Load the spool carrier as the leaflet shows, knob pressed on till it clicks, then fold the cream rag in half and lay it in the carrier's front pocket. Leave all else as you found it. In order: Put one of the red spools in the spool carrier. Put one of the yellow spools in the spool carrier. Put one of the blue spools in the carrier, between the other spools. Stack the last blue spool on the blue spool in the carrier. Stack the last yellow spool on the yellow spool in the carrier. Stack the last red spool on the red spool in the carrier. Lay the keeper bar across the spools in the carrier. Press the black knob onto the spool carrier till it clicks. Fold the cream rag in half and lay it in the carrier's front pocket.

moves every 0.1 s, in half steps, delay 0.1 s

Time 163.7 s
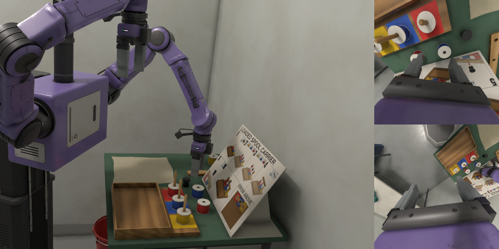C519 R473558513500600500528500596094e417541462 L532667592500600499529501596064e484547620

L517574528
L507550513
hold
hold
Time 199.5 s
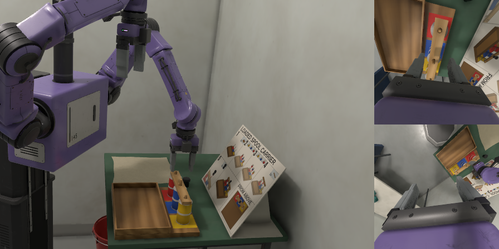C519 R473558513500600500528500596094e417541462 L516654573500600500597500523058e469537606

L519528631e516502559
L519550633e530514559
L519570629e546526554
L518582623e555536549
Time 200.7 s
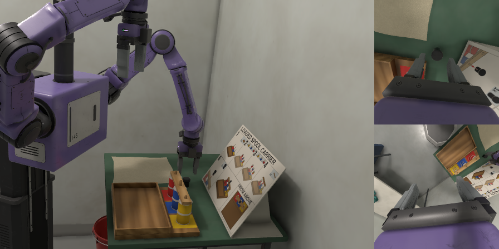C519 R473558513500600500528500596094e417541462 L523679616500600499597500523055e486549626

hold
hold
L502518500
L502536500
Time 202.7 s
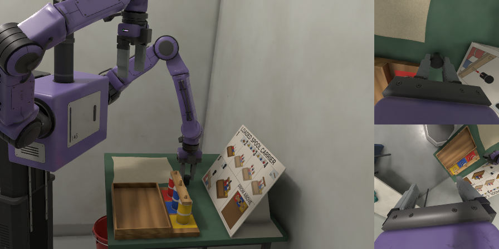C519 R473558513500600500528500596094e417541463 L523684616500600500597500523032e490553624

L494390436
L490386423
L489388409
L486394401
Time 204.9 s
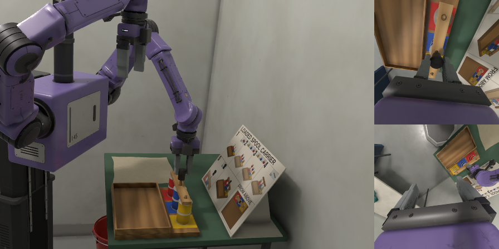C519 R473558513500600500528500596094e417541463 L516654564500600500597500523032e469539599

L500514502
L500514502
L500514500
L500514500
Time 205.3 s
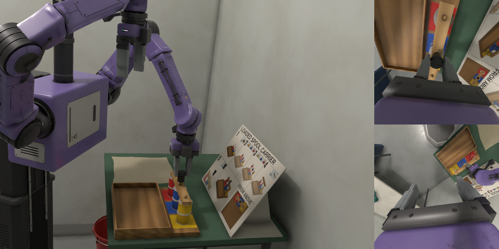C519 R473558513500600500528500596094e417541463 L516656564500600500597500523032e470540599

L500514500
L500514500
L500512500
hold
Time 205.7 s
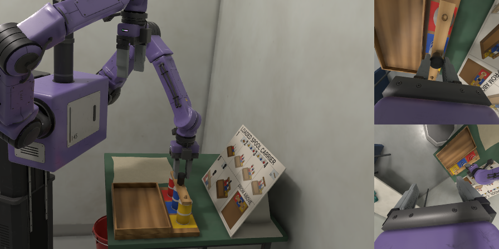C519 R473558513500600500528500596094e417541463 L516659564500600500597500523032e471541598

hold
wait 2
L500502500
L500506500
L500510500
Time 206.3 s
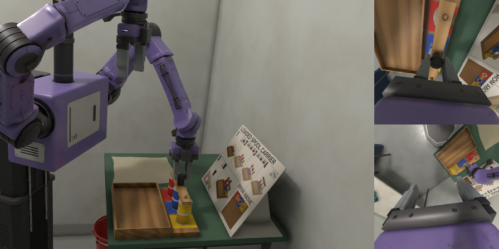C519 R473558513500600500528500596094e417541463 L516660564500600500597500523032e472541597

L500512500
L500514500
L500518500
L500522500
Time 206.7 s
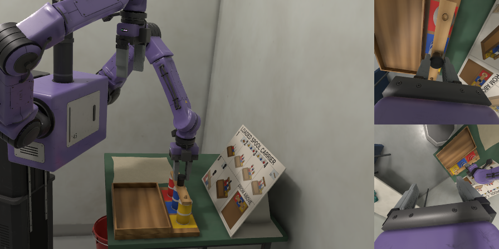C519 R472558513500600500528500596094e417541462 L516660564501600500597499523032e472542597

L500524500
L500528500
L500532500
L500536500
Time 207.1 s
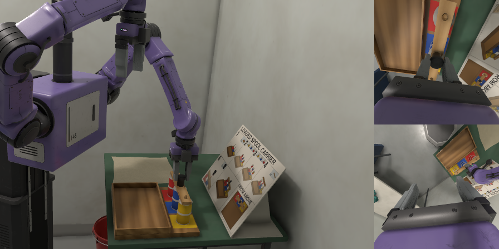C519 R472558513500600500528500596094e417541462 L516660564501600500597499523032e473542597

L504502500
L502502500
hold
hold
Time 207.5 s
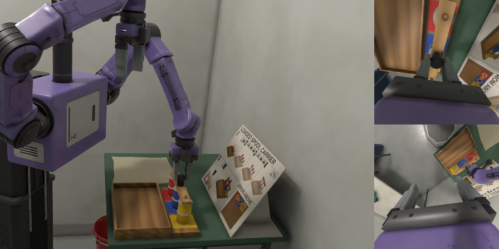C519 R472558513500600500528500596094e417541462 L516660564501600500597499523032e472542597

hold
hold
L500498500
L500496500
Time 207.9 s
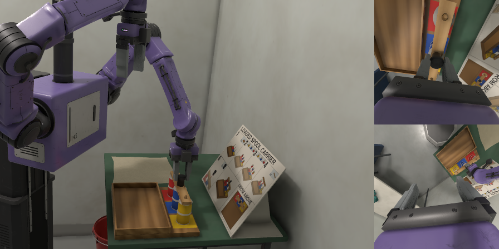C519 R472558513500600500528500596094e417541463 L516660564501600500597499523032e472542597

L500494500
hold
hold
L500500500500500500500
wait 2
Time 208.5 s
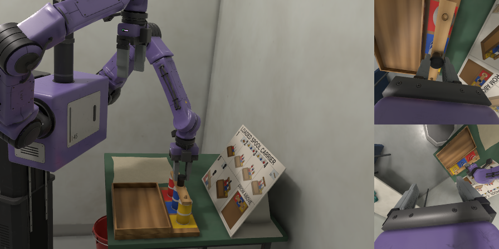C519 R473558513500600500528500596094e417541463 L516660564501600500597499523032e472542597

hold
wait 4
R500498502500500500494 L500500500500500500524
R503484508500494500500
R506470518500488500487 L500498500
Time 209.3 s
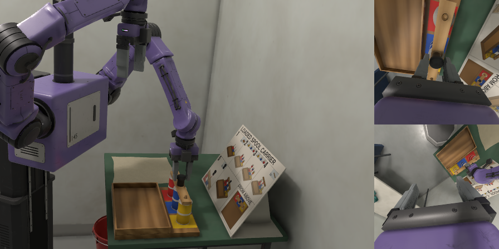C519 R473558513500600500528500596094e417541463 L516660564501600500597499523037e472542597

R510468535500482500500 L500484500500500502500
R513478553500478500492 L498466502500500502494
R516504563500474500500e541498530 L500450502498500502500
R516532563500474500490e551514511 L500446500
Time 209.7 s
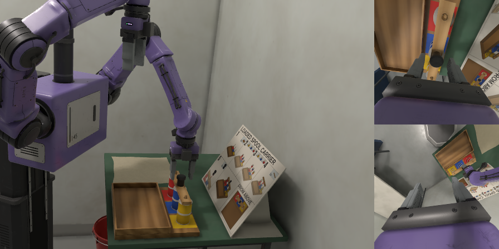C519 R474554517500600500520500598073e418538468 L516658564500600500597500523054e471541598

R513564551500470500500e557532484 L500470500
R510590535500468500487e557546466 L500496498500500502500
R504612518502464500500e555560448 L500512498
R501626508502460500500e554572440
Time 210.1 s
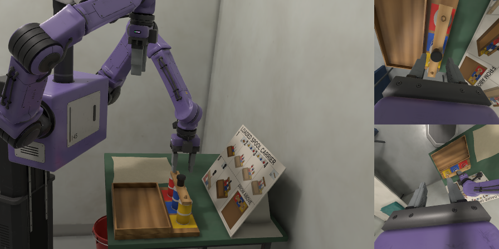C519 R476562526500600499504501600050e427541468 L516652565500600500597500523050e469539601

R498634502502458500500e552580438
R496638500500456500500e551586445
R496638498500456500500e549590451
R498638498500456500500e546592457
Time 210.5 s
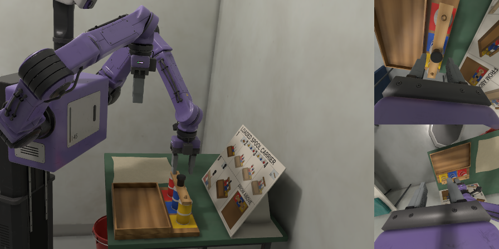C519 R477583527500600500482500598050e436553458 L516654564499600500597501523050e469539600

R500636498500458500500e543592464
R498630500502462500500e537592470
R498610500502472500500e528578477
R498586502e520560484
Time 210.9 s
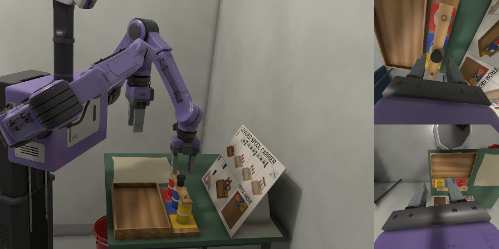C519 R477602527500600500462500592050e443568452 L516654564499600500597501523050e469539600

R498554500e511536491
hold
hold
hold
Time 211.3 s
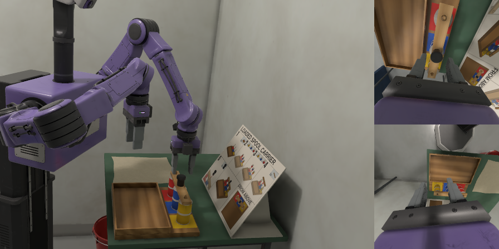C519 R476616527500600500453500588050e445576450 L516654564499600500597501523050e470539600

hold
B500500501
B497500508
B493500521
R498498504 B488500535
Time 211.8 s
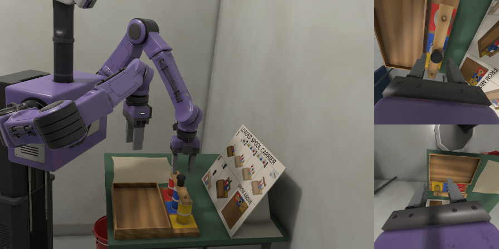C519 R476617527500600500452500588050e446576450 L516654565499600500597501524050e469539601

L497498506 B484499546
R497498506 B480499556
B477499562
B476499566
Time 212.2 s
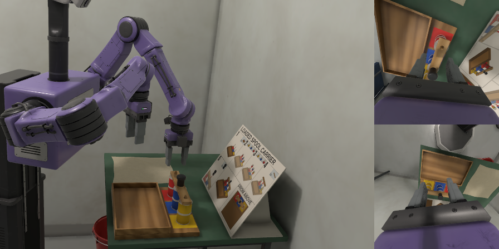C519 R475616541500600500440500580050e456576460 L508654584499600500592501538050e456539612

B476499568
R500500500 B477499567
B479499561
L500500500 B482499553
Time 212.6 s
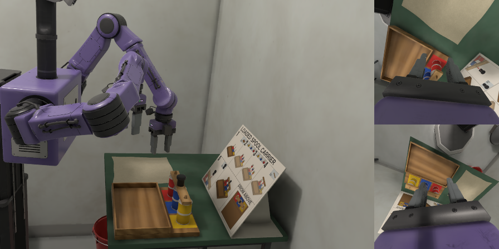C519 R467616558500600500425500566050e466576476 L491654608499600499582501557050e435539625

B486500542
R502500496 B491500529
B496500515
R504500496500500500500 L504502496
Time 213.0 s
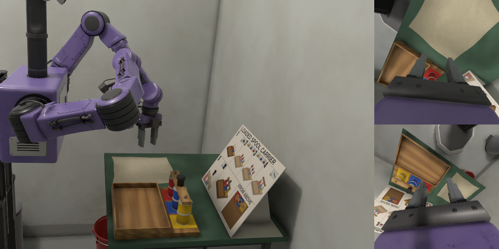C519 R461616569500600500417500556050e471576486 L478654621500600499575501567050e421539630

hold
L502500498
hold
R498500500
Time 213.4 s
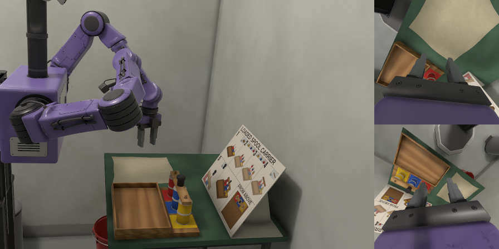C519 R462616569500600500416500555050e471576487 L478654621499600499574501567050e420539630

hold
hold
hold
hold
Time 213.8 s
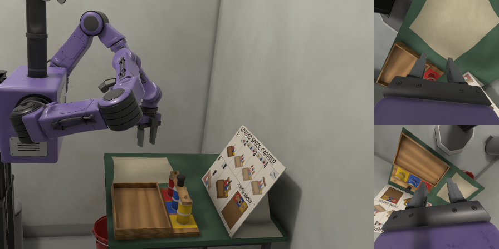C519 R461616569500600500416500555050e471576487 L478654621499600499574501567050e420539630

hold
R504522516500494500500 L497486508500504500500
R511546533500486500500 L494472517500508500500
R519576552500478500500e531558551 L489466529500510500500
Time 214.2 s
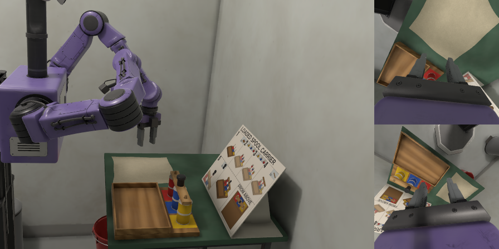C519 R462618570500600500415500553050e472576487 L478653622499600500575501567050e420539630

R525596568500470500500e535576565 L486470540500510500500
R528610578500466500500e533590571 L484478546500512500500
R528618582500464500500e526594578 L485488550500512500500
R528620582500464500500e520600574 L485498552500512500500
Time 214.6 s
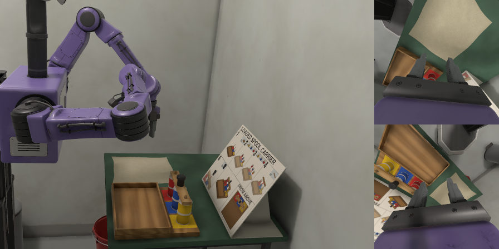C519 R466633580499600500408500539050e477587496 L476648628500600499578501562050e415536635

R528620580502464498500e509602573 L485508552500512500500
R528618582502464498500e501600572 L487514552500512500500
R528620582502464498500e491602575 L489520549500512500500
R528618584502464498500e484598576 L489524551500512500500
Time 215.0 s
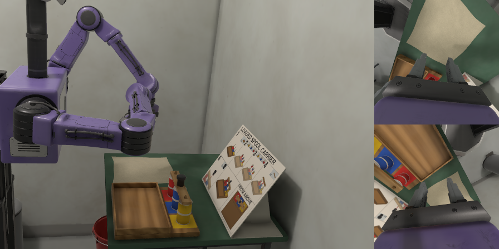C519 R471652593499600499402500521050e479602509 L474649636500600499582501557050e413536640

R530620583502464498500e476594577 L489532553500512500500
R530618583502464500500e470584577 L488544563502516500500
R532616583502466500500e464574580 L487556576502520500500
R528616580502466498500e458568579 L487574588502524500500
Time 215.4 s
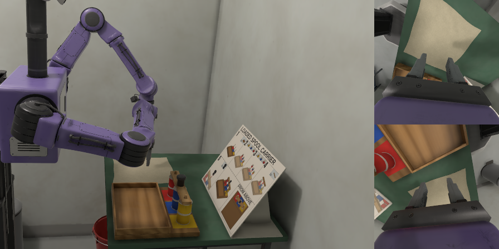C519 R475669605500600499400500503050e476617521 L472654644500600499586501551050e414538646

R523612572502468498500e455562575 L486590596500528500500
R515600553502472498500e459552556 L486604598500530500500
R509582533502478498500e470538537 L485614594500530500500
R506552516502486498500e482524518 L486620586502530498500
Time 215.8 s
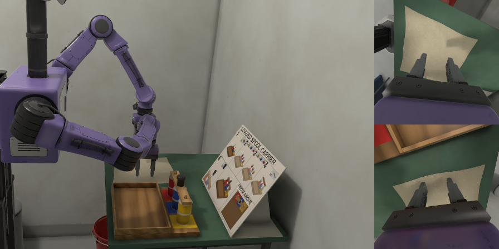C519 R479686617499600499401499486050e469627534 L470667658499600499592501538050e419545657

L487622574502530498500
L489608553502522498500
L493588535
R500502500500500500500 L498556518
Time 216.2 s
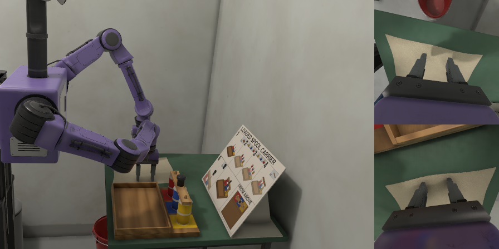C519 R480693619500600500402500479050e467630536 L468688672500600499598501522050e426558668

R500500498
L500508502
hold
hold
